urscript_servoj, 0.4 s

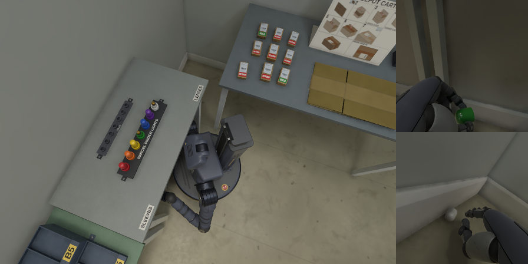R joints 8 38 123 47 -1 -28 -21, -10 -874 26, 9 -28 -95, -29 -93 25, 36, tips 33 78 95, 23 120 117, 4 139 114, -10 37 59, -22 38 54. L joints 11 34 -38 134 7 -55 71, 457 40 268, 29 -62 -73, -95 -6 -32, 12, tips 15 -27 124, 16 -63 126, 7 -45 63, -11 -43 56, -22 -42 51. Torso joints 22. Base. Camera 143 249 1777, -9 -33 -94, -96 27 0
servoj([0.1326, 0.6546, 2.1505, 0.8148, -0.0142, -0.4955, -0.3584]) # right
rq_move(158) # right
set_thumb([0.033, 0.078, 0.095]) # right
set_index([0.023, 0.120, 0.117]) # right
set_middle([0.004, 0.139, 0.114]) # right
set_ring([-0.010, 0.037, 0.059]) # right
set_little([-0.022, 0.038, 0.054]) # right
servoj([0.1842, 0.5913, -0.6603, 2.3403, 0.1164, -0.9590, 1.2393]) # left
rq_move(224) # left
set_thumb([0.015, -0.027, 0.124]) # left
set_index([0.016, -0.063, 0.126]) # left
set_middle([0.007, -0.045, 0.063]) # left
set_ring([-0.011, -0.043, 0.056]) # left
set_little([-0.022, -0.042, 0.051]) # left
set_torso([0.022])
set_base([0.000, 0.000, 0.0000])

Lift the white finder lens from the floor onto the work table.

servoj([0.1376, 0.6634, 2.1503, 0.8021, -0.0302, -0.4891, -0.3501]) # right
set_thumb([0.032, 0.078, 0.095]) # right
set_index([0.023, 0.120, 0.118]) # right
set_ring([-0.010, 0.038, 0.059]) # right
set_little([-0.021, 0.037, 0.055]) # right
servoj([0.1838, 0.5914, -0.6601, 2.3402, 0.1163, -0.9581, 1.2395]) # left
rq_move(255) # left
set_thumb([0.016, -0.039, 0.121]) # left
set_index([0.017, -0.052, 0.122]) # left
set_ring([-0.010, -0.043, 0.056]) # left
set_little([-0.021, -0.041, 0.051]) # left
set_base([0.000, 0.000, -0.0006])
